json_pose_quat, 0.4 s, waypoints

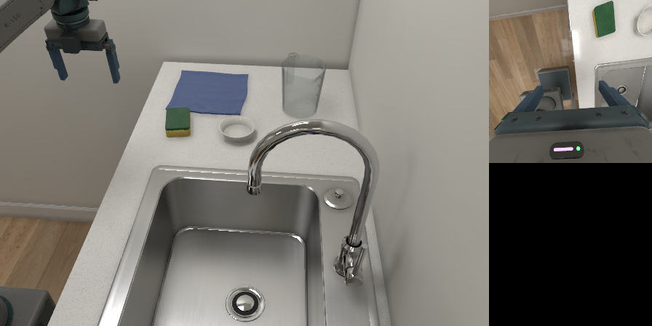R 424 -255 1156, 2 -1 -100, -4 -100 1, 110. Camera -388 -668 1666, 74 6 -67, 9 -100 0
{"arm": {"position": [0.424, -0.255, 1.156], "rotation": [0.006, 1.000, -0.018, 0.010], "gripper": 0.110}}

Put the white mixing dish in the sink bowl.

{"arm": {"position": [0.462, -0.354, 1.106], "rotation": [0.052, 0.973, -0.188, 0.127]}}
